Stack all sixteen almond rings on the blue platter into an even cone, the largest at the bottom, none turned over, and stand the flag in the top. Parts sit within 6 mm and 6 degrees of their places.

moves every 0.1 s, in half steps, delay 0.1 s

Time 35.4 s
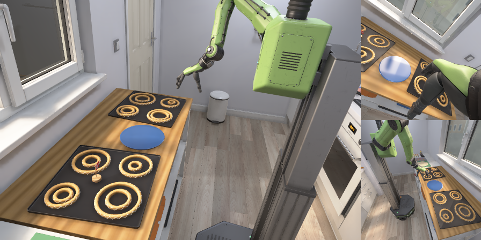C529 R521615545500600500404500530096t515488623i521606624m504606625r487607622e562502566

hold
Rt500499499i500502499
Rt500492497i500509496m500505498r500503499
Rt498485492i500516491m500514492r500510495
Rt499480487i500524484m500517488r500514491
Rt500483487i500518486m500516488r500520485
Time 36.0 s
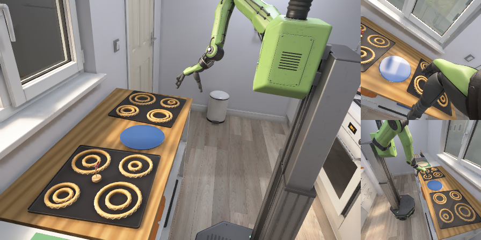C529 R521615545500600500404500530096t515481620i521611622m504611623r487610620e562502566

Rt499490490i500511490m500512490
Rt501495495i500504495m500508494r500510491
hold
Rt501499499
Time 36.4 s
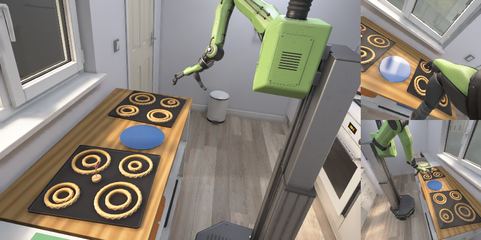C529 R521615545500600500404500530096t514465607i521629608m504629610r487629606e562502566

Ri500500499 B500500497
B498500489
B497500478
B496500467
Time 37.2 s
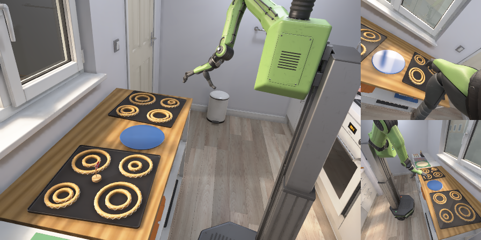C529 R537615554500600500409500542096t515464606i521630607m504630609r487631604e581502570

B490501429
B489501426
B489501423
B489501421
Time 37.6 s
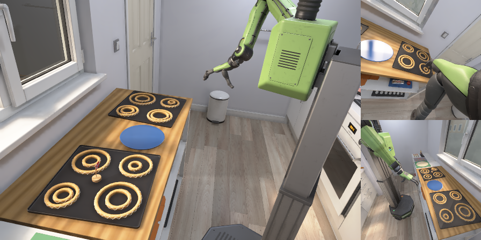C529 R565615564500600500420500561096t515464606i521630607m504630609r487631604e611502570

B489501422
B490501425
B490501428
B491501433
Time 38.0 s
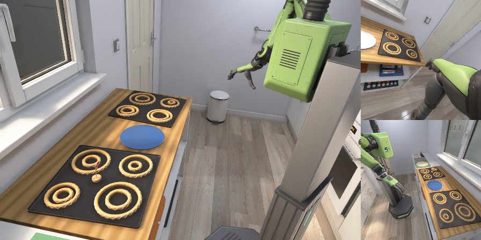C529 R597615568500600500437500578096t515464606i521630607m504630609r487631604e644502563

B491501440
B492501448
B494500457
B496500465
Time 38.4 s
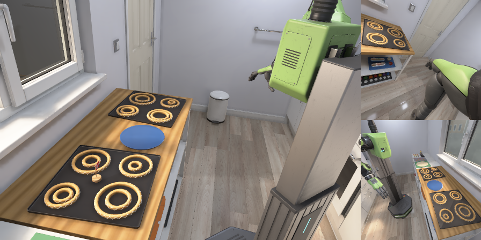C529 R623615566500600500453500588096t515464606i521630607m504630609r487631604e668502552

R496500501 B497500475
B498500486
R496500501 B501500495
B510500494
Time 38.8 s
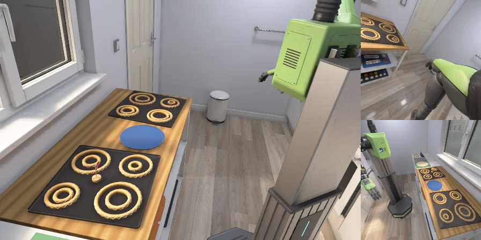C529 R633615563500600500460500592096t515464606i521630607m504630609r487631604e677502546

B523500488
B536500480
R499506510 B546499474
B554499469
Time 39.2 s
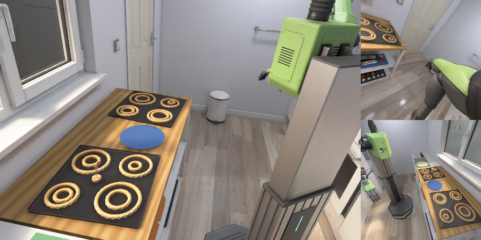C529 R633615570500600501463499593096t515464606i521630607m504630609r487631604e676502552

B559498467
B562498466
B560498468
B555499471
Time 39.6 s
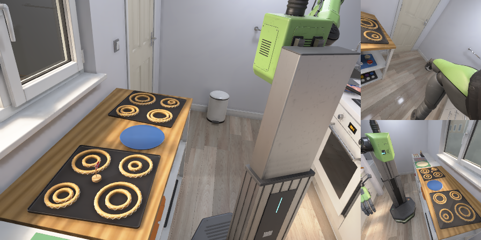C529 R637615592500600500472500596096t515464606i521630607m504630609r487631604e678502569

B548499475
B538499479
B527499485
B514500493
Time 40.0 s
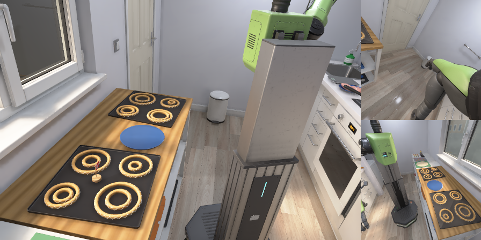C529 R641616611500600500480500598096t515464606i521630607m504630609r487631604e680502584

R499496494 B504500502
R499496494 B499500509
B499500516
B500500523
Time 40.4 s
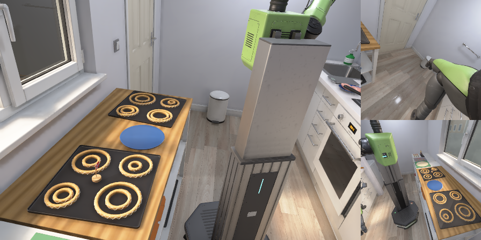C529 R641615613500600500481500598096t515464606i521630607m504630609r487631604e680502587

B500500530
B500500536
B500500543
R496498497 B500500548
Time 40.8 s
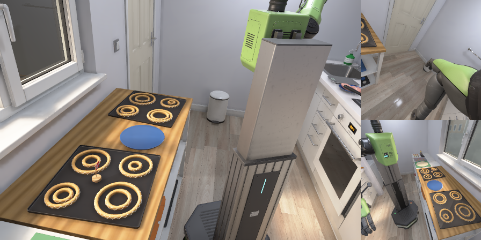C529 R631615617500600500472500596096t515464606i521630607m504630609r487631604e672502594

B500500554
B500500559
B500500564
B500500568
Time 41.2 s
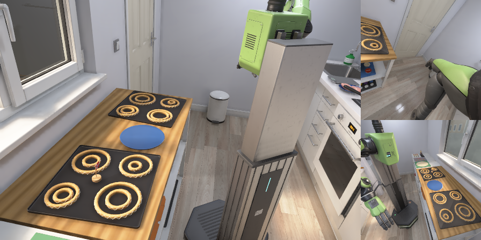C529 R611615620500600500457500590096t515464606i521630607m504630609r487631604e654502605

B500500572
R498498500 B500500576
B500500579
B500500580
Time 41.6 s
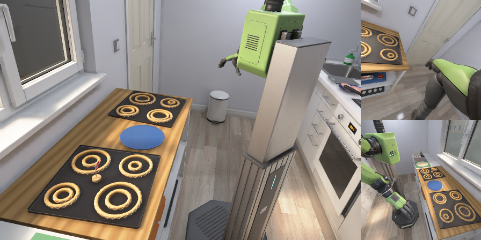C529 R583615620500600500438500579096t515464606i521630607m504630609r487631604e629502614

B500500582
B500500583
B500500584
B500500583
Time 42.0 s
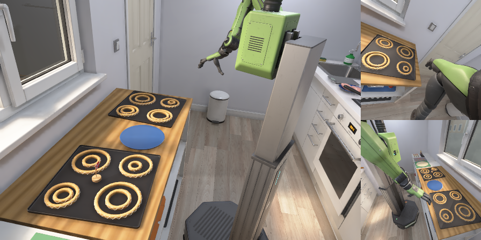C529 R553615613500600500421500561096t515464606i521630607m504630609r487631604e599502619

B500500581
R500500498 B500500580
B500500578
B500500575
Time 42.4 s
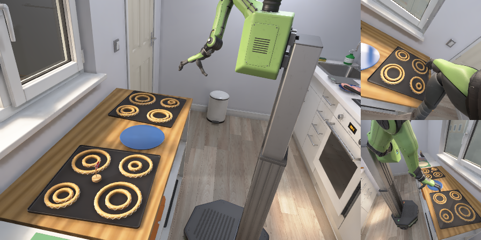C529 R525615598500600500408500539096t515464606i521630607m504630609r487631604e568502615

B500500571
B500500567
B499500562
B499500557
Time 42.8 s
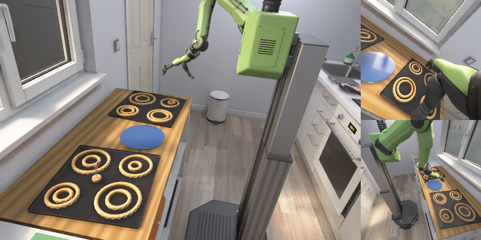C529 R505615579500600500402500518096t515464606i521630607m504630609r487631604e543502605

B500500552
B501500545
R500500502 B500500540
B500500533
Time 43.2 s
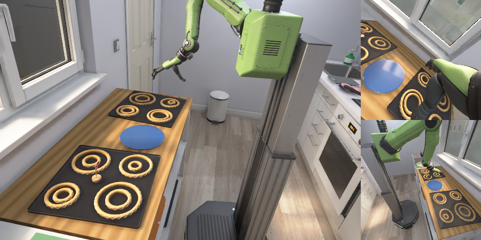C529 R493615563500600500400500502096t515464606i521630607m504630609r487631604e526502595

B500500526
B500500519
R502498500 B500500512
R502500502
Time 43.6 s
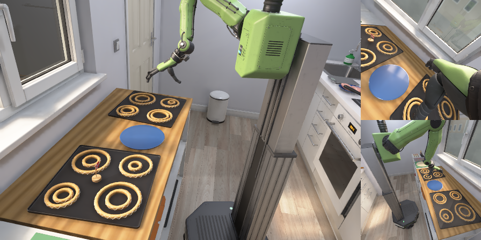C529 R487615554500600500400500493096t515464606i521630607m504630609r487631604e518502589

hold
hold
hold
hold
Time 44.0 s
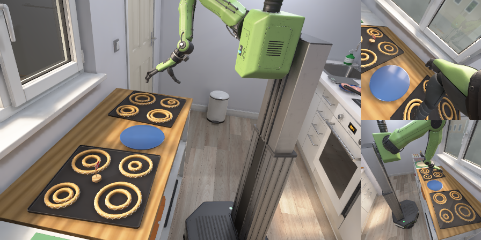C529 R487615554500600500400500493096t515464606i521630607m504630609r487631604e518502589

hold
R496500516499504504500t500505505i500495505m500494505r500495505
R491500535499510508500
R488500557498516514500m500494504
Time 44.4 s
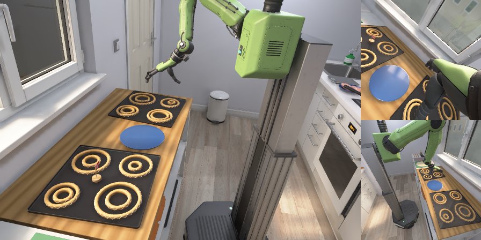C529 R486615555499600500400499494096t515464607i521629608m504630609r487630605e519503591

R488502573498520516500t500503502i500494504m500494504r500495504
R490506585498524518500t500503502i500495504m500496503r500495504
R492506590500528518500t500503502
R494508588502528518500t500503502
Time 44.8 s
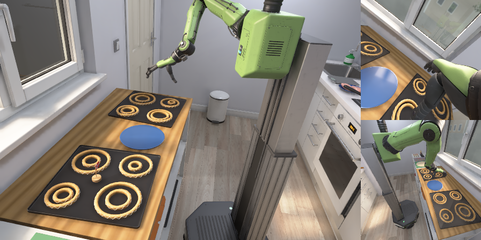C529 R483616570488599499401488509096t515470612i521622614m504622615r487623611e537514610

R492508586502528518500t500501501
R488510585502530518500t500503502i500497502m500498501
R487510581502530516500t501500500i500500499m501500500
R483510576502530516500t500501500i500501499m500501500
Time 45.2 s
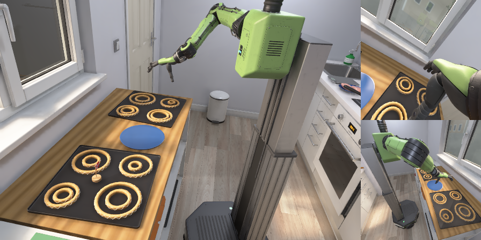C529 R481618590474597504408474530096t515473614i521620616m504621616r487621613e562535621

R476512573504532515500i500502499m500501500
R472514569504532513500
R467514564503532510500
R459514563501534506500
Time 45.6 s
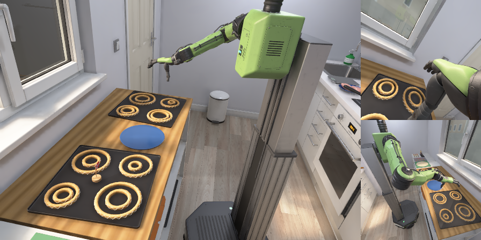C529 R477621607466593513421464550096t515474615i521621615m504621616r487621613e576560619

R453514560500534502500
R450512558498534498500
R449510560497534495500
R449506560495532491500
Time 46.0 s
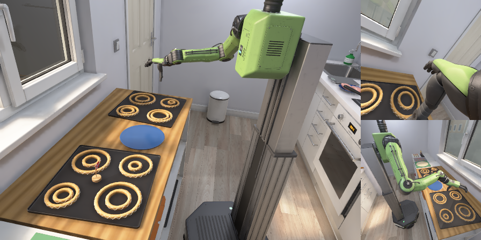C529 R467625620470593521437464568096t515475615i521621615m504621617r487621613e572584606

R451502560491530489500
R453496560489530488500
R459490563488528486500
R465486564486526486500
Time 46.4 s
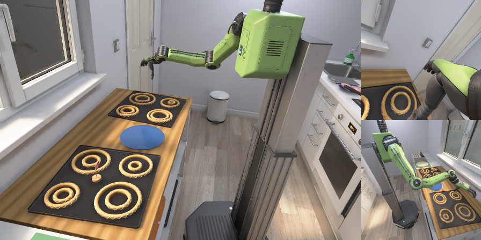C529 R457627632482596520452474584096t515475615i521621615m504621617r487621613e552591596

R473482561484526488500
R483480552483524490500
R492480543483518490500
R498486530485514492500
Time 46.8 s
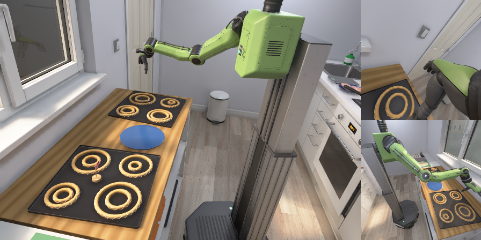C529 R450625644495600509466490594096t515475615i521621615m504621617r487621613e532583591

R502490516489510494500
R503494506
hold
hold
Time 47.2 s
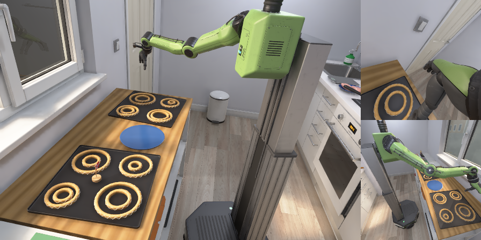C529 R450623648500600500473500596096t515475615i521621615m504621617r487621613e524574590

hold
hold
R500504500
R500514500e498514500
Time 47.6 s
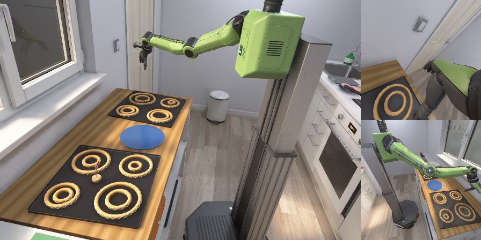C529 R450623648500600500473500596096t515475615i521621615m504621617r487621613e524575590

R500528500e498528500
R500536500e498538500
R498544500e498540500
R498552500e498542498
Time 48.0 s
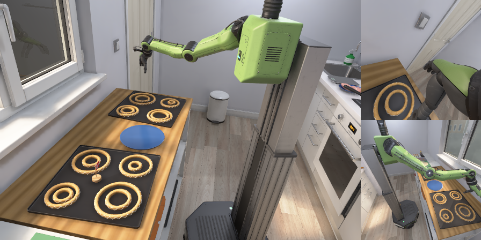C529 R450629648500600500473500596096t515475615i521621615m504621617r487621613e524580590

R500550498e498544498
R500542498e500542500
R500540500e500540500
R500540500e498540500
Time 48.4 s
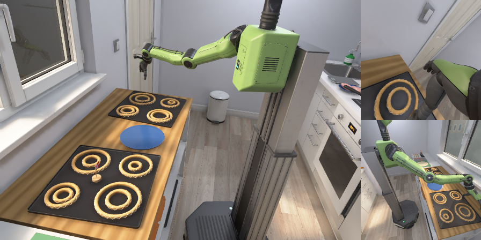C529 R450640648500600500473500596096t515475615i521621615m504621617r487621613e524590590

R500542500e500540500
R500538500e500540500
R500538500e500540500
R498540500e498540500
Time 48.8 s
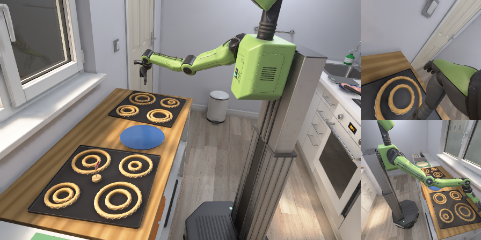C529 R450649648500600500473500596096t515475615i521621615m504621617r487621613e524599590

R498542500e498542500
R500544498e500544500
R500544498e500542500
R500542500e500540500
